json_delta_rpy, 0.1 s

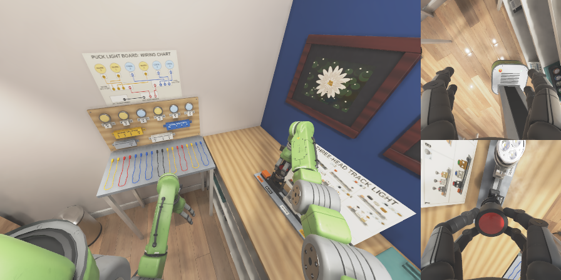R 696 -260 198, 0 -1 -100, -77 63 0, 39, tips 19 -26 146, 18 29 146, -18 28 146, -18 -26 146. L 391 244 78, 0 0 -100, 0 -100 0, 126, tips 18 74 147, 18 -74 147, -18 -74 147, -18 74 147. Base. Camera 119 19 795, 77 17 -62, 22 -98 0

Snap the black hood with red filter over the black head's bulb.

{"right": {"position": {"x": -0.1, "y": -0.1, "z": -0.6}, "grip": 0.19}}
